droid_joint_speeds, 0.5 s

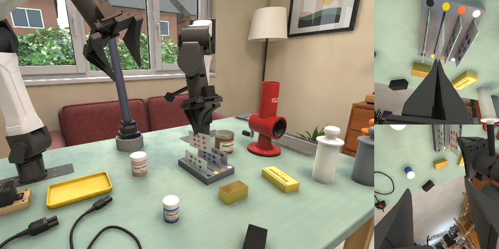R joints 51 -9 76 80 89 46, 213 -57 1055, 32 43 -84, -15 90 41, 75. L joints 42 -2 106 64 102 43, 272 113 880, 29 1 -96, -3 100 0, 0. Camera 732 -219 1072, -80 52 -29, 55 84 -1

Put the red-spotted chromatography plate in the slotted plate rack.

[0.00, 0.00, 0.00, 0.00, 0.00, 0.00, 0.00, -0.04, 0.05, 0.20, -0.27, 0.02, -0.04, 1.00]
